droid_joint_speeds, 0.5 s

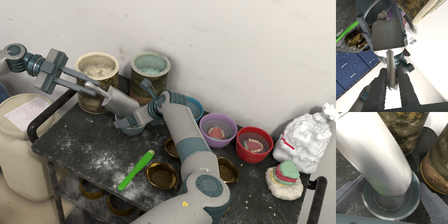R joints 77 23 -86 65 104 -48 -39, 800 -15 61, 23 63 -74, 94 -34 0, 110. L joints 59 40 -60 82 142 -47 70, 716 74 208, 17 -98 -11, 84 8 54, 21. Torso joints 572. Camera 39 -443 961, 66 26 -70, 46 -88 10

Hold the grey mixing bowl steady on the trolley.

[0.00, 0.00, 0.00, 0.00, 0.00, 0.00, 0.00, 0.19, -0.03, 0.01, 0.02, 0.04, -0.01, 0.07, 0.05, 1.00, 0.000]
